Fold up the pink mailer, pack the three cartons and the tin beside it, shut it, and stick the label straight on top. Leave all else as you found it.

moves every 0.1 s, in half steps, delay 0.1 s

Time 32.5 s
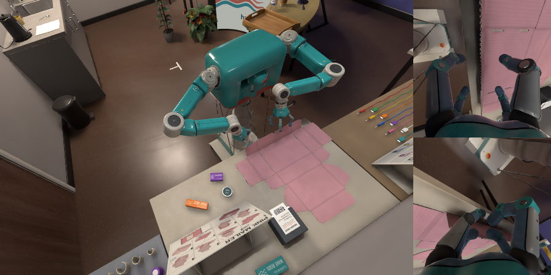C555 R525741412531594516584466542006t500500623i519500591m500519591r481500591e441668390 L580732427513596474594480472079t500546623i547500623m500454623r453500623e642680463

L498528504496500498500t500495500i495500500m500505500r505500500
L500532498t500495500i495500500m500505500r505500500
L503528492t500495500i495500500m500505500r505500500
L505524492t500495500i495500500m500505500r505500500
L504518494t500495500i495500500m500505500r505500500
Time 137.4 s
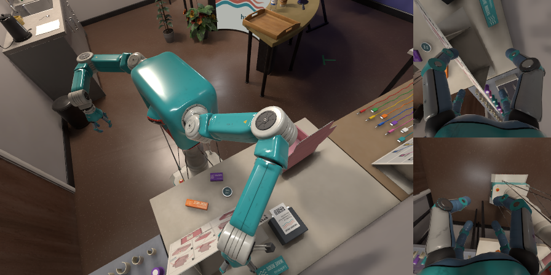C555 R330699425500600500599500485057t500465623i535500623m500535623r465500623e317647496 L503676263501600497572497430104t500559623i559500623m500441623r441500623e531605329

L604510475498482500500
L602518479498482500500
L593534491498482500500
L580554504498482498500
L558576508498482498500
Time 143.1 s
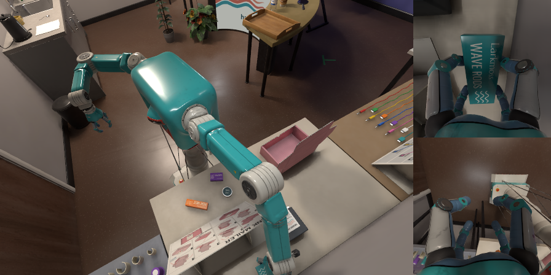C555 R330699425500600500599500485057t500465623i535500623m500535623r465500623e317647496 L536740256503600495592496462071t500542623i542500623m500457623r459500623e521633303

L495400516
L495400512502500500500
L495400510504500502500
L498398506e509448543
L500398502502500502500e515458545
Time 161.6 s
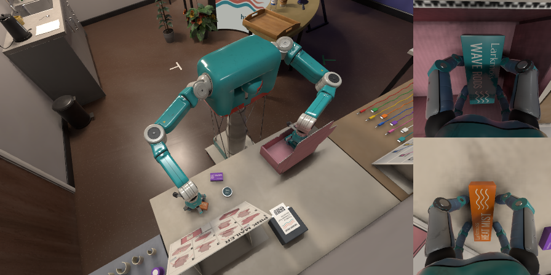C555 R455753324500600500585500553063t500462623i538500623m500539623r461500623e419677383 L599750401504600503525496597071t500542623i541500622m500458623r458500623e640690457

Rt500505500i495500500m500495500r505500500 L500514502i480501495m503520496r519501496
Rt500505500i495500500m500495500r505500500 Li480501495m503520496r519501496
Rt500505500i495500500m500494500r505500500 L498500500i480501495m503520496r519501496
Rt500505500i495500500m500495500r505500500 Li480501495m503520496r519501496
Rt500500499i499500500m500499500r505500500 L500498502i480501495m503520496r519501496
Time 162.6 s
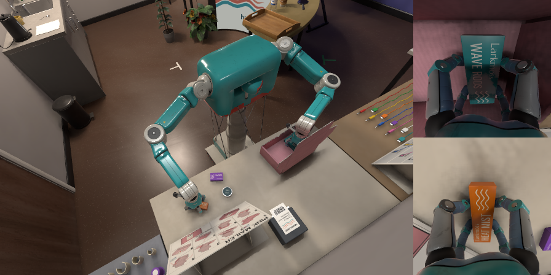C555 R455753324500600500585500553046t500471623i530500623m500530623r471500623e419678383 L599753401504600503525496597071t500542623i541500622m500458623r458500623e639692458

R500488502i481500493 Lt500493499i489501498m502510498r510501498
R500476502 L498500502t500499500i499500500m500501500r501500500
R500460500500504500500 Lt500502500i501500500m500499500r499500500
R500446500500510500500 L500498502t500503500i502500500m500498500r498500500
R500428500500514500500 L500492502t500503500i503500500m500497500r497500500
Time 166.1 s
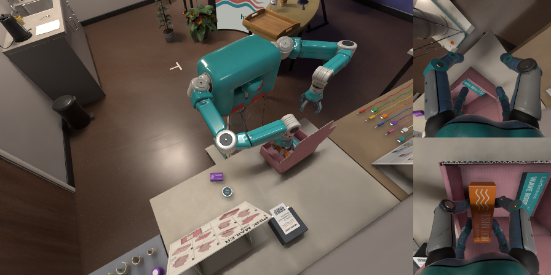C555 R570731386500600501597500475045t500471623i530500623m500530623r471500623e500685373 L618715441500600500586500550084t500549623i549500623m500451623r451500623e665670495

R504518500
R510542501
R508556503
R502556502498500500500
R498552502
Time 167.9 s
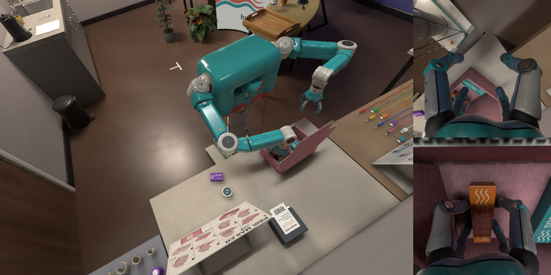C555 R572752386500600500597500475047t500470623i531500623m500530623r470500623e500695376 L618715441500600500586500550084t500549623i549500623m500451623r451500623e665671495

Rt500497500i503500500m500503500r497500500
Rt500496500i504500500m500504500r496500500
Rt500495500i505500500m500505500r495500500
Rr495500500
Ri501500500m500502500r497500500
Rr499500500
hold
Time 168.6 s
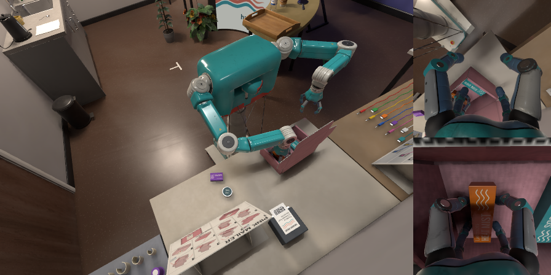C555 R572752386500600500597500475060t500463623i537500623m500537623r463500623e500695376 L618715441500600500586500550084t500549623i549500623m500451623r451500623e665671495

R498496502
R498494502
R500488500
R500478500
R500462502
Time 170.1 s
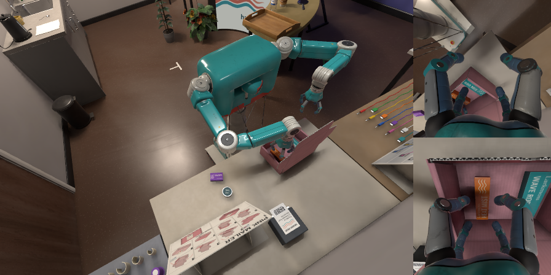C555 R572734386500600500597500475060t500463623i536500623m500537623r463500623e501687374 L618716441500600500586500550084t500549623i549500623m500451623r451500623e665671495

R451440488500492500500t500481500i520500500m500520500r480500500
R415464480500494500500r484500500
R396484474502494500500
R392494472500492500500
R392496472500492502500m500501500
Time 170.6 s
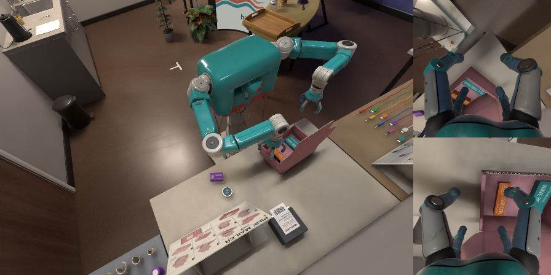C555 R553724380501600500598499481099t500444623i556500623m500556623r444500623e486683367 L617715441500600500586500550084t500549623i549500623m500451623r451500623e665671495

R392498472500494502500
R392498474500494500500
R394498474500494500500e387478508
R394498472500494500500e388474518
R392496472502492500500
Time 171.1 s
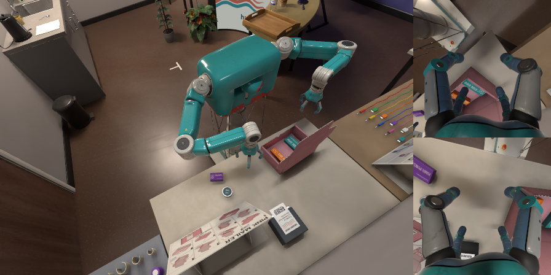C555 R523724373500600500599500488100t500444623i557500623m500557623r444500623e455680366 L617716441500600500586500550084t500549623i549500623m500451623r451500623e665671495

R392496472502492500500
R392498472500494502500
R392500472498494502500
R396506472500494500500
R411530480500494500500
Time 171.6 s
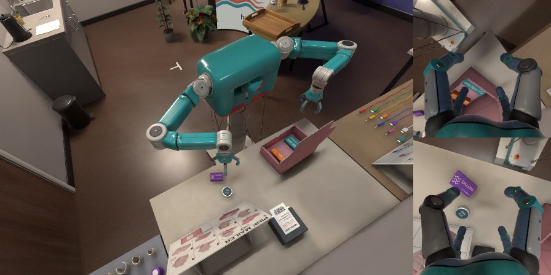C555 R494724365500600500600500494100t500444623i557500623m500557623r444500623e425671377 L618716441500600500586500550084t500549623i549500623m500451623r451500623e665670495

R433558483500494500500
R463568491
R488562497
R500536500
R500510502
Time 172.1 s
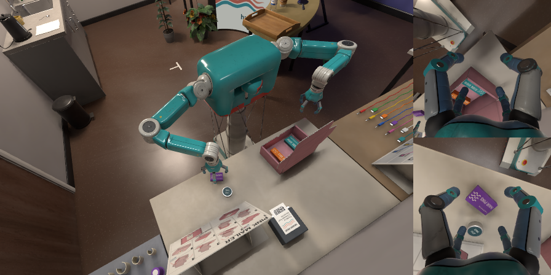C555 R482739362500600501600500498100t500444623i557500623m500557623r444500623e415670385 L617716441500600500586500550084t500549623i549500623m500451623r451500623e665670495

hold
hold
R502526498498498500500t500505500i495500500m500496500r504500500
R502552498t500506500m500495500r505500500
R500554498i494500500r505500500
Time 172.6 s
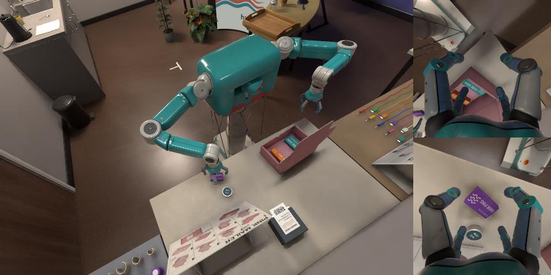C555 R482744362500600500600500499096t500446623i555500623m500555623r445500623e416672385 L618715441500600500586500550084t500549623i549500623m500451623r451500623e665670495

R500540500i494500500m500495500r505500500
R500526502500500500500i494500500m500495500r505500500
R500516502t500501500i495500500m500495500r505500500
R500508502t500502500i495500500m500495500r505500500
R500502500t500503500i495500500m500495500r505500500
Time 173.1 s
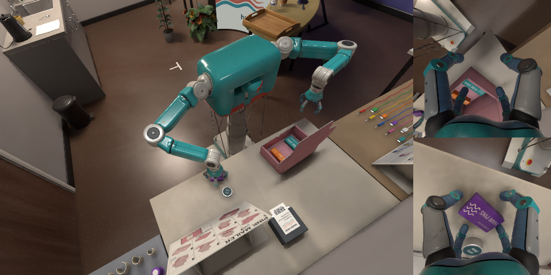C555 R482753361500600500600500499085t500450623i547500623m500548623r452500623e417679384 L617715441500600500586500550084t500549623i549500623m500451623r451500623e665670495

Rt500504500i495500500m500495500r505500500
Rt500504500i495500500m500495500r505500500
Rt500505500i495500500m500495500r505500500
Rt500505500i495500500m500495500r505500500
Rt500505500i495500500m500495500r505500500
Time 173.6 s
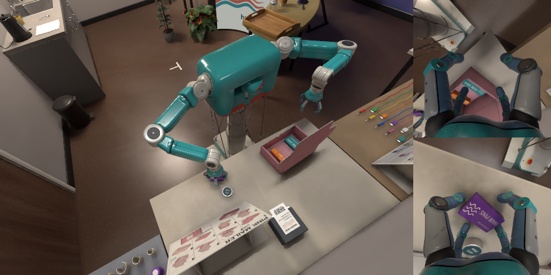C555 R483753361500600500600500499073t500456623i542500623m500542623r457500623e417679384 L618715441500600500586500550084t500549623i549500623m500451623r451500623e665670495

Rt500505500i495500500m500495500r505500500
R498502502t500505500i495500500m500495500r505500500
Rt500499500i495500500m500499500r505500500
Rt500499500r505500500
Ri495500500r505500500
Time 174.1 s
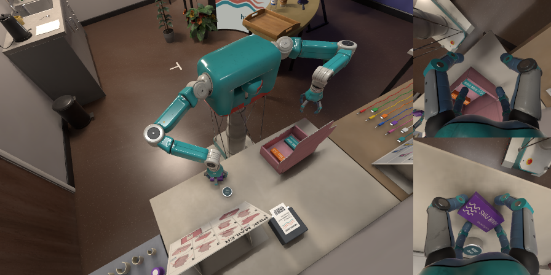C555 R483753361500600500600500499068t500459623i536500623m500540623r462500623e417679384 L618715441500600500586500550084t500549623i549500623m500451623r451500623e665670495

hold
Ri496500500r505500500
Ri496500500
Ri496500500r504500500
Ri496500500r504500500
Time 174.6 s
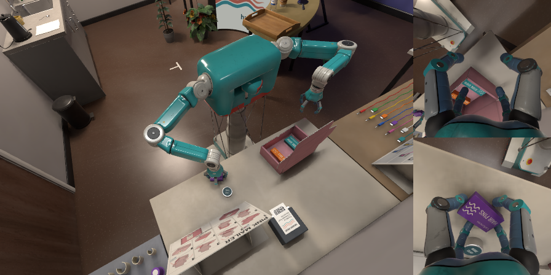C555 R483753361500600500600500499069t500458623i532500623m500540623r467500623e417679384 L618715441500600500586500550084t500549623i549500623m500451623r451500623e665670495

Ri496500500r504500500
Ri496500500r504500500
Ri496500500r504500500
Ri496500500r504500500
Rt500501500i499500500r501500500
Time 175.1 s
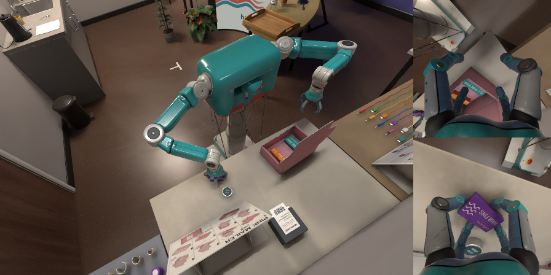C555 R483753361500600500600500499069t500458623i528500623m500540623r471500623e417679384 L618715441500600500586500550084t500549623i549500623m500451623r451500623e665670495

R498498502t500506499i492500498m500491499r508500498
R498488502t500512498i485500495m500483497r515500495
R498472502t500515497i480500492m500478494r520500492
R500452502500506500500
R500438500500514500500
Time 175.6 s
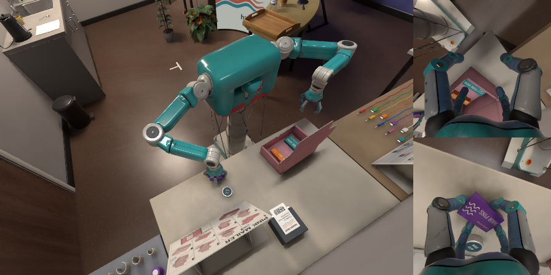C555 R482749361500600500600500498065t500460623i526500623m500538623r473500623e417678384 L617715441500600500586500550084t500549623i549500623m500451623r451500623e665670495

R502418500500516500500i482500492
R510404505500516500500
R537412513500516500500
R567434523502516500500
R588464528502516500500e566528451
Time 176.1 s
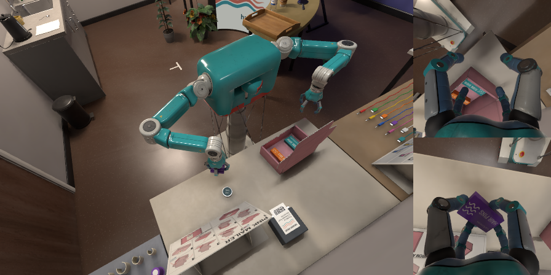C555 R488728363500600500599500483065t500460623i526500623m500538623r473500623e417669383 L617715441500600500586500550084t500549623i549500623m500451623r451500623e665670495

R600488531500516500500e586538446
R604496534500516500500
R604498534500516500500
R604498534500516500500
R604498534500516500500
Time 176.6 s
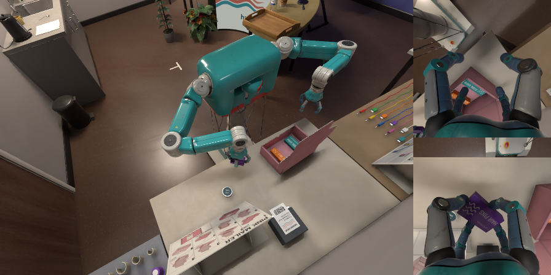C555 R515726371500600500595500468065t500460623i526500623m500538623r473500623e441678370 L617715441500600500586500550084t500549623i549500623m500451623r451500623e665670495

R604498534500516500500
R604496534500516500500
R604496534500516500500
R604498535500516498500
R604498535500516498500e604480507
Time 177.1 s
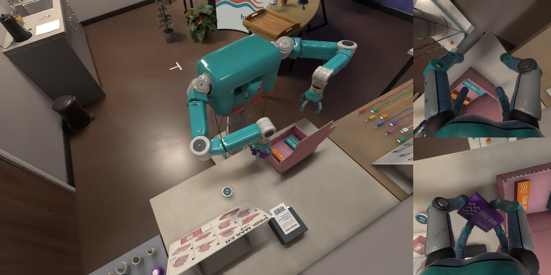C555 R544726380499600501589501454065t500460623i526500623m500538623r473500623e472684366 L618715441500600500586500550084t500549623i549500623m500451623r451500623e665670495

R602496533500516500500e601472513
R602496531498516500500e600484525
R602498533498516498500
R598500531500516498500
R588506528500514498500
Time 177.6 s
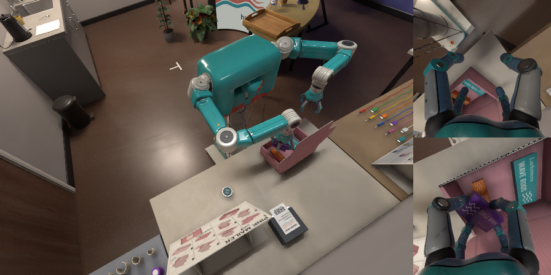C555 R573726389500600500580500440065t500460623i526500623m500538623r473500623e501680372 L618715441500600500586500550084t500549623i549500623m500451623r451500623e665670495

R559522520
R527532510498502500500
R508522505
hold
R498498502500500498500
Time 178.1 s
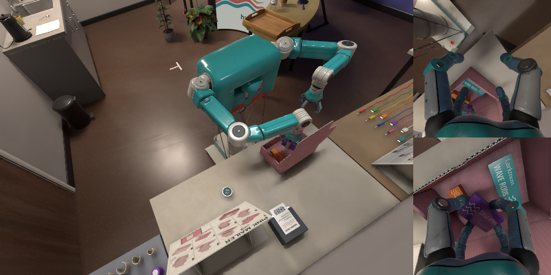C555 R584732393500600500577500436065t500460623i526500623m500538623r473500623e514682380 L618716441500600500586500550084t500549623i549500623m500451623r451500623e665671495

hold
R500500502
R504518502
R504540504
R502554504
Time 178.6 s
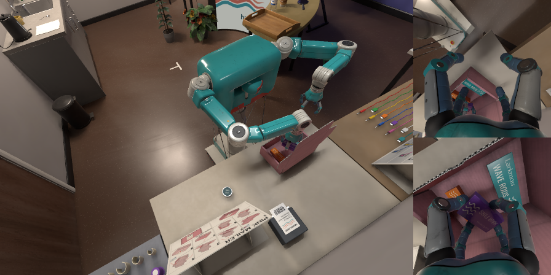C555 R585735393500600500577500436065t500460623i526500623m500538623r473500623e513683380 L618715441500600500586500550084t500549623i549500623m500451623r451500623e665670495

R500556502
R500550502
R500540502
R500530502
R500522500
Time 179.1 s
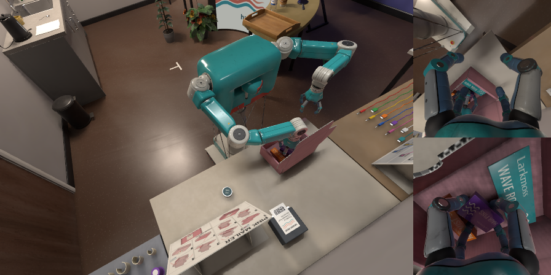C555 R585749393500600501577500436065t500460623i526500623m500538623r473500623e513691382 L618716441500600500586500550084t500549623i549500623m500451623r451500623e665671495

R498516500
R498512502
R498512502
hold
hold
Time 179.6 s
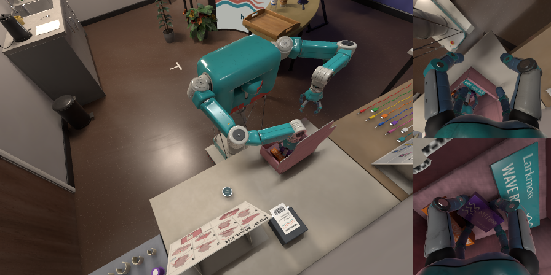C555 R585751393502600501577499436065t500460623i525500622m500538623r473500623e513692383 L617715441500600500586500550084t500549623i549500623m500451623r451500623e665670495

Rt500507499i491500497m500490498r510500497
Rt500501500i501500500m500499500r501500500
Rt500498500i502500500m500501500r499500500
Rt500497500i503500500m500502500r497500500
Rt500496500i504500500m500503500r497500500
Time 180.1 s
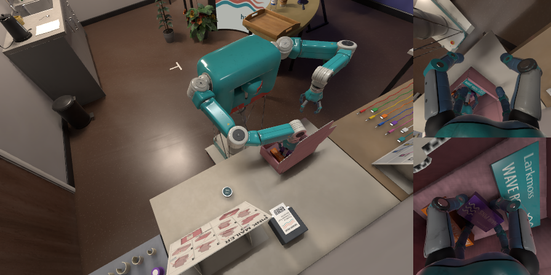C555 R585751393502600501577499436068t500458623i526500622m500540623r471500623e513693383 L617715441500600500586500550084t500549623i549500623m500451623r451500623e665671495

Rt500493500i514500501m500508500r488500500
Rt500495500i523500501m500507500r483500499
Rt500499500i526500501m500503500
Rt500502500i526500501r492500500
Ri519500500r498500500
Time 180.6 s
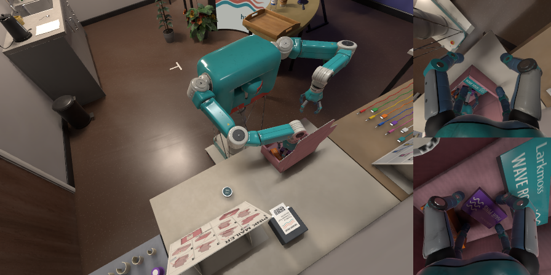C555 R585752393501600501577500436080t500453623i543500622m500546623r455500623e513693383 L617715441500600500586500550084t500549623i549500623m500451623r451500623e665671495

Ri509500500
R498496502i497500500
R498492502i491500501
R500484500i491500501
R500468500i494500500
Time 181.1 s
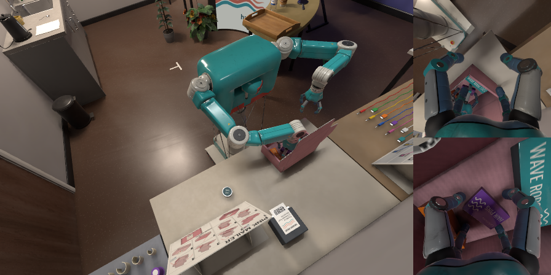C555 R585752393500600500577500436078t500455623i550500623m500546623r454500623e513693383 L618715441500600500586500550084t500549623i549500623m500451623r451500623e665671495

R500452502i496500500e503472490
R500438502i498500500
R498426502
R498438502
R500468502
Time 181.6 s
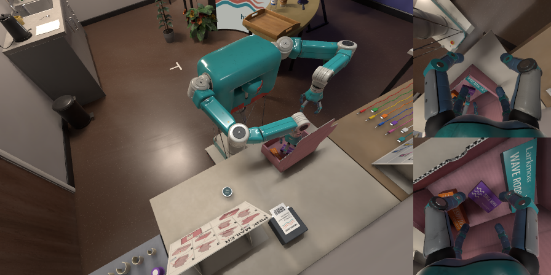C555 R585737393501600500577500436078t500455623i546500623m500546623r454500623e514686381 L618715441500600500586500550084t500549623i549500623m500451623r451500623e665670495

R500492500
hold
hold
R496466500500496500500t500497500i503500500m500503500r497500500
R488436495500490500500
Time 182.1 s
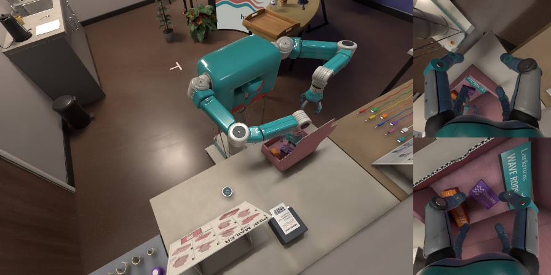C555 R585735393500600500577500437078t500455623i546500623m500546623r454500623e514684380 L618716441500600500586500550084t500549623i549500623m500451623r451500623e665671495

R457442479500488500500
R424464463500488500500
R405484451500490500500
R403492449500490500500e407498459
R403496449500488502500e400494465
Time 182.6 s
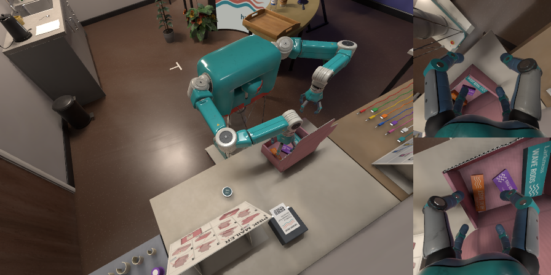C555 R568724384501600500583499445084t500452623i548500623m500549623r452500623e500680372 L617716441500600500586500550084t500549623i549500623m500451623r451500623e665671495

R403498449500488502500
R403498449502490500500
R404498447500490500500
R406498445500488500500
R406498445500488500500
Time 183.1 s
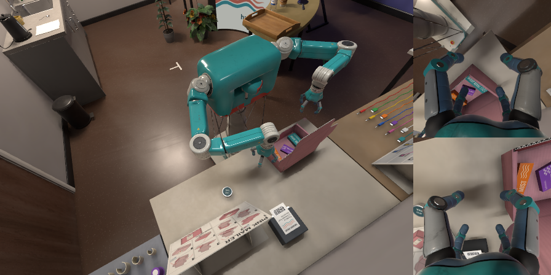C555 R542724369500600500589500454084t500452623i548500623m500549623r452500623e473679365 L618715441500600500586500550084t500549623i549500623m500451623r451500623e665671495

R406498443500490502500
R408498441500490502500
R408496441500488500500
R408496441500488500500
R408498441500490500500
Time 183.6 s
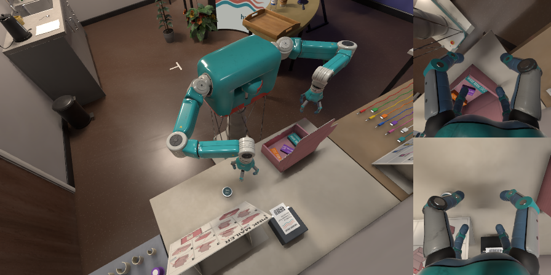C555 R516724353500600500593500464084t500452623i548500623m500549623r452500623e448676367 L618715441500600500586500550084t500549623i549500623m500451623r451500623e665671495

R410504441500490500500
R421528450498488500500e452488521
R439554462498490500500e465502518
R465564479e485520509
R488560495500498502500e502530502
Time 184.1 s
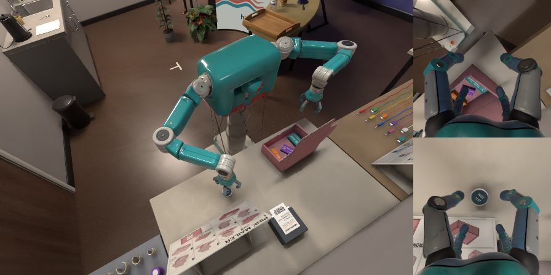C555 R496732340500600500596500473084t500452623i548500623m500549623r452500623e433673373 L617716441500600500586500550084t500549623i549500623m500451623r451500623e665671495

R500534500
R502510502
hold
hold
R500528500t500504500i496500500m500496500r505500500
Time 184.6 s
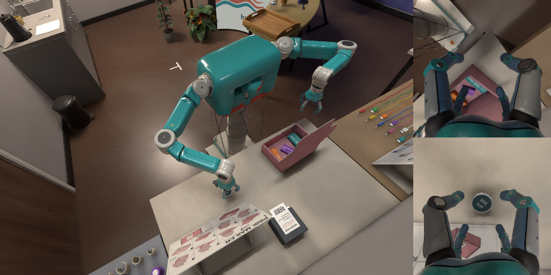C555 R496739339499600500597501474084t500452623i548500623m500549623r452500623e433677373 L617715441500600500586500550084t500549623i549500623m500451623r451500623e665671495

R500556498t500505500i495500500m500495500
R500558500t500505500i495500500m500495500r505500500
R500542500t500505500i495500500m500495500r505500500
R500526502t500505500i495500500m500495500r505500500
R500516502t500505500i495500500m500495500r505500500
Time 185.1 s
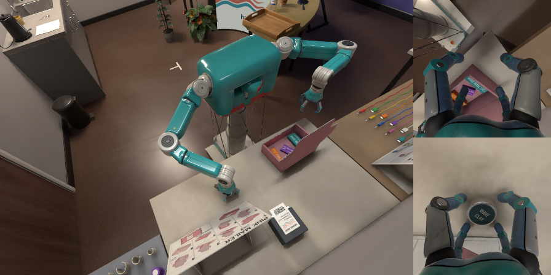C555 R496751339499600500597501474072t500458623i543500623m500543623r458500623e434683374 L618716441500600500586500550084t500549623i549500623m500451623r451500623e665671495

R500508500t500505500i495500500m500495500r505500500
Rt500505500i495500500m500495500r505500500
R498500502t500505500i495500500m500495500r505500500
Rt500505500i495500500m500495500r505500500
Rt500505500i495500500m500495500r505500500
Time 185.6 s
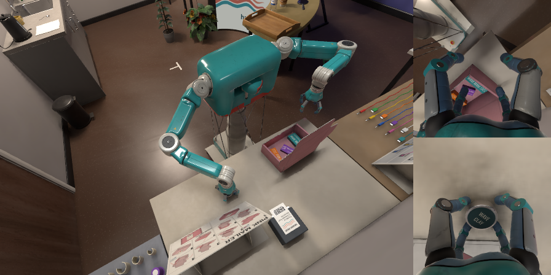C555 R496753339500600500597500474058t500466623i537500623m500537623r464500623e435684374 L618715441500600500586500550084t500549623i549500623m500451623r451500623e665671495

Rt500505500i495500500m500495500r504500500
Rt500505500i495500500m500495500r504500500
Rt500501500i495500500m500498500r504500500
Ri495500500m500500499r499500500
Rt500506498i493500498m500492498r507500498
Rt500512496i485500495m500484495r514500495
Rt500516494i480500492m500478493r521500492
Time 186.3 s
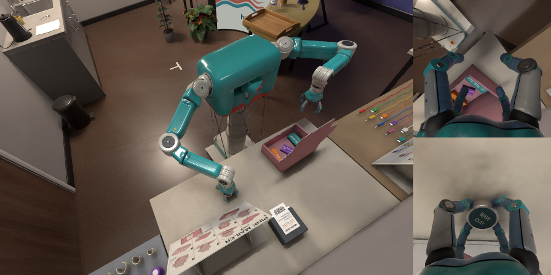C555 R496753339500600500597500474049t500470623i531500623m500533623r468500623e435684374 L618715441500600500586500550084t500549623i549500623m500451623r451500623e665671495

R498498500r520500493
R500484502t500514495
R500468502
R500452500
R500438500
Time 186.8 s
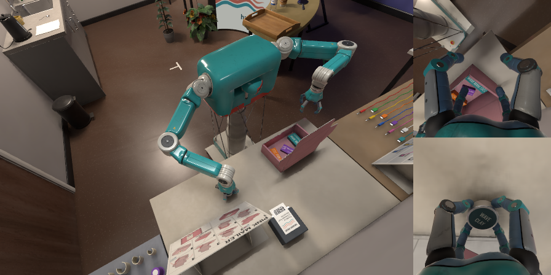C555 R496749339499600500597501474047t500471623i530500623m500532623r469500622e434683374 L617715441500600500586500550084t500549623i549500623m500451623r451500623e665671495

R502416502
R508402507
R532412522
R561436540
R581466550e550496477
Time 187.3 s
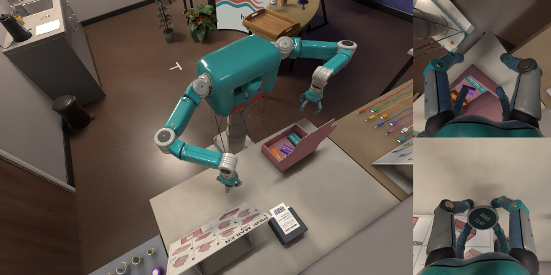C555 R501728342500600500597500474047t500471623i530500622m500532623r469500622e434674372 L617715441500600500586500550084t500549623i549500623m500451623r451500623e665671495

R590488557
R592496559
R594498559
R594498561
R592496561
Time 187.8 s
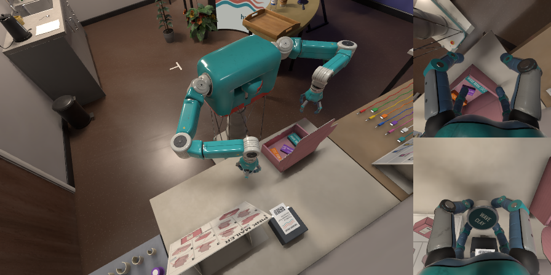C555 R526726358499600500597501474047t500471623i530500622m500532623r469500622e452676366 L617715441500600500586500550084t500549623i549500623m500451623r451500623e665671495

R592496559
R592498559
R592498561
R592496561
R592496559
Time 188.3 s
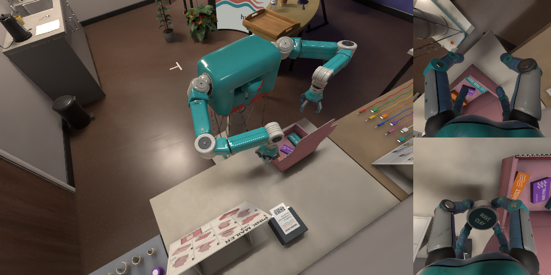C555 R551725374499600500596501474047t500471623i530500622m500532623r469500622e478680366 L618715441500600500586500550084t500549623i549500623m500451623r451500623e665671495

R592496559
R592498559e596492531
R592498559
R588500558
R579506552
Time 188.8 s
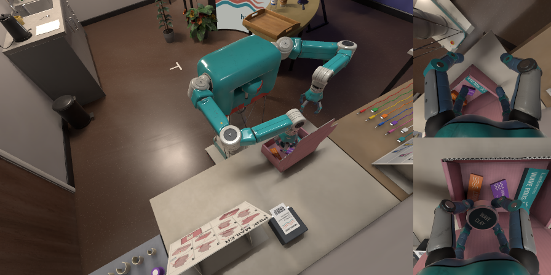C555 R577726389499600500596501474047t500471623i530500622m500532623r469500622e505679373 L618716441500600500586500550084t500549623i549500623m500451623r451500623e665671495

R552520534
R525532518
R508524507
hold
hold
